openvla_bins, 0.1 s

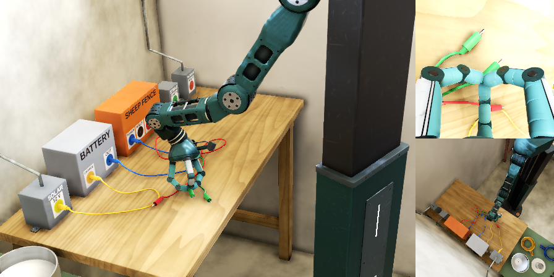R -53 156 1684, 17 98 -6, -73 8 -68, 3, tips 0 -11 136, 6 3 133, -10 6 137. Base. Camera 983, -6 -87 -49

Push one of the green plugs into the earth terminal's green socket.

119 123 128 125 136 139 0 128 128 128 128 128 128 128 128 128 128 128 128
